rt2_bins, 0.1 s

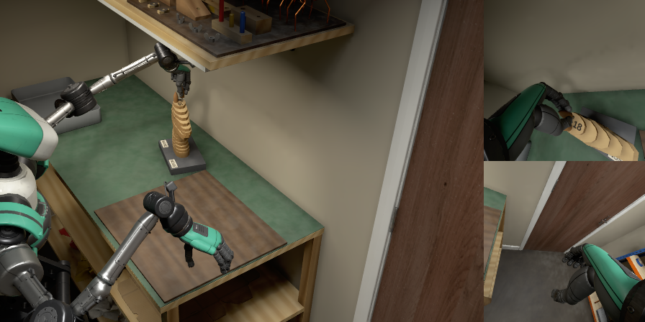R 524 -362 278, 1 0 -100, 98 -21 1, 61, tips 15 9 124, 21 85 126, 4 85 125, -12 86 122, -28 88 109. L 622 533 288, 1 0 -100, -58 -81 0, 9, tips 15 -33 124, 24 -54 125, 6 -59 125, -10 -43 56, -22 -42 51. Base. Camera 318 -1337 1248, 23 80 -56, 97 -26 3

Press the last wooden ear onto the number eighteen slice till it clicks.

0 128 128 128 128 128 128 90 128 128 128 128 128 128 128 128 128 128 128 128 128 128 128 128 128 126 128 128 128 255 128 128 128 128 128 128 128 128 128 128 128 128 128 128 128 128 128 128
